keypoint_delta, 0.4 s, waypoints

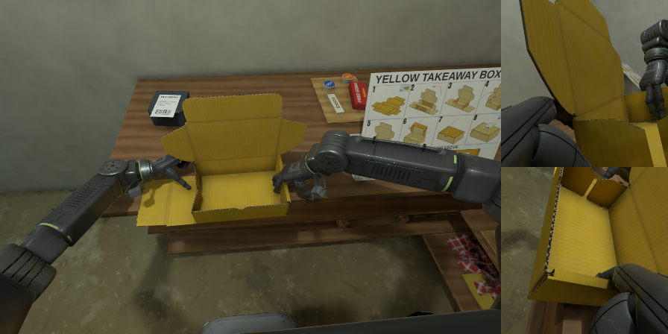R 117 567 332, 19 98 -10, -87 22 45, 81, tips 12 -11 103, 20 89 104, 5 90 105, -9 34 56, -18 33 50. L -159 560 394, 77 64 -3, -52 59 -62, 81, tips 17 8 104, 20 -90 104, 5 -90 106, -8 -33 56, -17 -32 51. Base. Head -5 53. Camera 1420, 0 80 60, 100 0 0

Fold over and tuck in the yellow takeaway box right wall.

R498515504505496499504500497t500501500i500499500m498495501r500500502l501500500 L485492506502496499497505498t489513494i504500499m500499500r500500500l500500500 B500500500
